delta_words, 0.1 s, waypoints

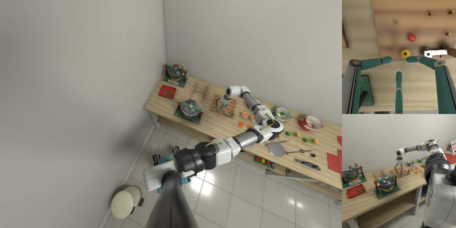R 465 1020 504, 0 100 -1, 55 0 -84, 40, tips 0 -26 199, 23 14 199, -23 13 199. Camera 1892, -1 92 40, 100 1 0

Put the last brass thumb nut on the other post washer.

R right 28 down 20 near 2 ccw 17 close 1i500501501m500500500
